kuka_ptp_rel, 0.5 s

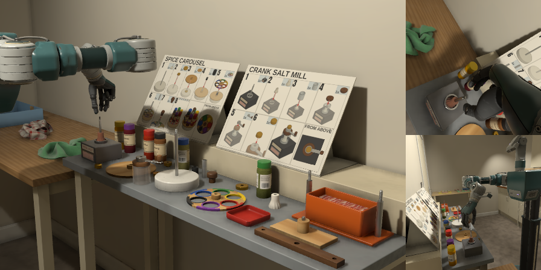R joints 91 19 -95 106 55 -70 69, 513 116 188, -1 -1 -100, 90 43 -1, 35, tips 15 21 125, 23 72 126, 7 72 125, -10 40 66, -21 39 60. Torso joints 752. Camera -644 -1472 569, 71 66 -24, 68 -73 0

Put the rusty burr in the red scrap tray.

PTP_REL {A1 -0.35, A2 -0.67, A3 -0.13, A4 -0.71, A5 -0.35, A6 0.12, A7 0.07}
GRIP(35.9)
